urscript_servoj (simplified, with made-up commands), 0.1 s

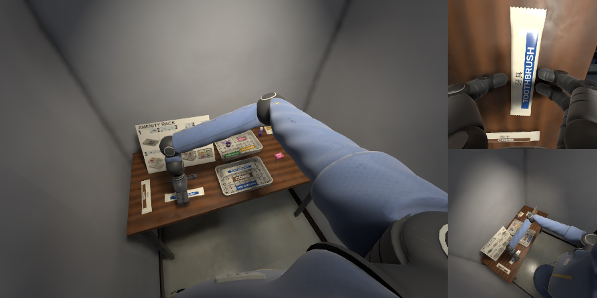R joints 76 14 -107 97 -71 -17 -5, 636 68 10, 0 1 -100, -100 5 0, 55, tips 0 -40 164, 15 37 166, -15 37 165. Torso joints 870. Base. Head -15 47. Camera 137 -22 866, 66 -18 -73, -27 -96 0
servoj([1.3202, 0.2520, -1.8626, 1.6994, -1.2348, -0.2932, -0.0868])
rq_move(163)
set_thumb([0.000, -0.040, 0.164])
set_index([0.015, 0.037, 0.166])
set_middle([-0.015, 0.037, 0.165])
set_torso([0.870])
set_base([0.000, 0.000, 0.0000])
set_head([-0.2692, 0.8134])

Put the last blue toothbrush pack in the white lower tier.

servoj([1.3139, 0.2460, -1.8684, 1.6897, -1.2342, -0.2993, -0.0916])
rq_move(178)
set_thumb([0.000, -0.035, 0.159])
set_index([0.015, 0.033, 0.161])
set_middle([-0.015, 0.033, 0.160])
set_base([0.000, 0.000, 0.0007])
set_head([-0.2676, 0.8137])
